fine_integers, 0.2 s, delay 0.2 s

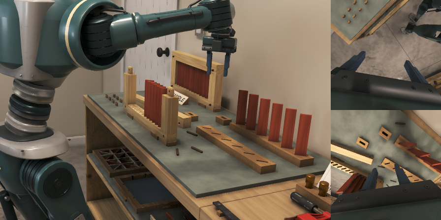R 570 -231 226, 0 1 -100, 37 -93 -1, 48. L 330 363 272, 0 0 -100, -96 -27 0, 110. Base. Camera -611 -1037 484, 72 64 -27, 67 -74 4
56950,-23117,22623,-30797,-5889,47,4776,33020,36258,27190,25026,-18977,44,11000,0,0,0

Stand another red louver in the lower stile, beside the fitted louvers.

62938,-29496,20166,-30845,-5912,-22,4776,33036,36263,27181,25022,-18976,36,11000,0,2,0
